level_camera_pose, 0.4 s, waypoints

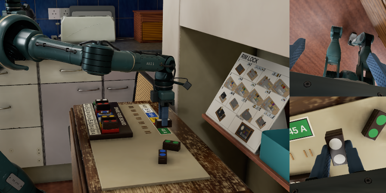R 70 459 1295, 0 100 0, 24 0 -97, 26. L -564 218 1680, 0 100 0, 80 0 -60, 110. Base. Camera 1294, 0 27 96, 100 -1 0
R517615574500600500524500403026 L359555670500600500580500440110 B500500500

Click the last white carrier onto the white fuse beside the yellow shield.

R500607586500600500523500403000
